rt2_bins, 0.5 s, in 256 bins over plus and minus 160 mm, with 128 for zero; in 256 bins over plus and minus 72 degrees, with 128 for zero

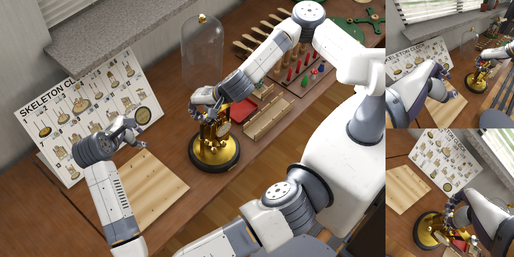R 490 70 258, 0 0 -100, 97 22 0, 18, tips 15 31 124, 24 64 125, 7 64 125, -10 41 57, -22 41 51. L 504 295 364, -24 -52 -82, -91 42 0, 21, tips 16 -22 124, 15 -72 126, 6 -43 74, -10 -40 66, -22 -39 59. Base. Camera -87 645 1322, 43 -40 -81, -70 -71 -2

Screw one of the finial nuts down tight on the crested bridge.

0 128 128 128 128 128 68 241 127 113 133 129 135 130 128 134 130 128 128 128 128 129 127 128 128 128 128 128 128 199 128 128 128 128 128 128 128 128 128 128 128 128 128 128 128 128 128 128
